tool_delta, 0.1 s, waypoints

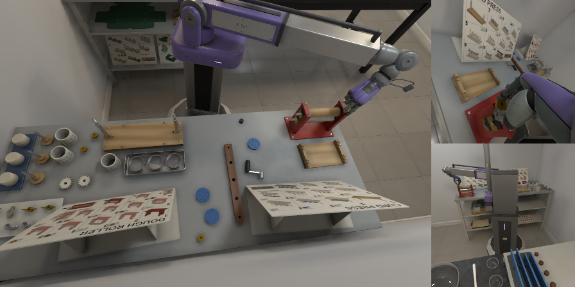R 615 670 497, 0 100 0, -82 0 -58, 16, tips 15 31 122, 24 61 122, 5 62 122, -8 29 64, -17 31 56. Base. Camera 1705, 6 90 43, 100 -7 0

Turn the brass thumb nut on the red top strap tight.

R500501499500500499485t502516495i499494498m500495498r500500499l501500501 B500500500
